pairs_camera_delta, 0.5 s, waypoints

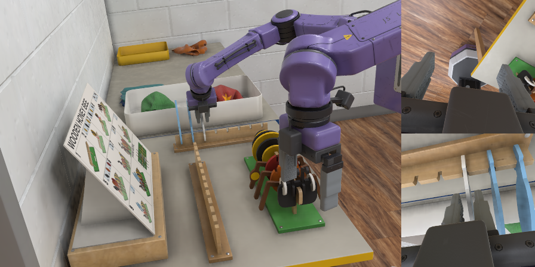R 7 -55 1484, 4 61 79, -99 15 -6, 20. L 180 89 713, 10 90 42, -43 -35 83, 94. Base. Camera 688, -10 -90 -42

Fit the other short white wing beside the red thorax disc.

R: position x=+2 y=+20 z=+11 rotation rx=+0.0 ry=-0.6 rz=+0.3 | L: position x=+0 y=+0 z=+0 | base forward=+0 left=+0 turn_left=+0.0
